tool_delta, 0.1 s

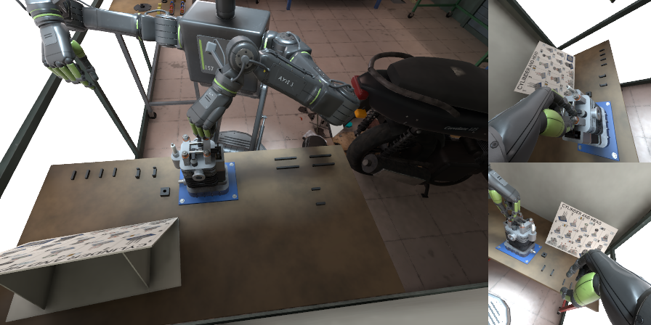R -400 405 528, 24 97 3, 12 0 -99, 11, tips 15 28 124, 15 66 126, 7 43 74, -10 40 66, -21 39 59. L -86 469 406, 1 100 0, 81 -1 59, 0, tips 8 -39 124, 23 -57 126, 7 -45 69, -10 -41 63, -21 -40 57. Base. Camera 1498, 3 83 55, 100 -3 0

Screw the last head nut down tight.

R500500500500500500501t501500500i500500500m500500500r500500500l500501499 L500500501500500500501t495502500i504499499m500500499r500500500l500500500 B500500500
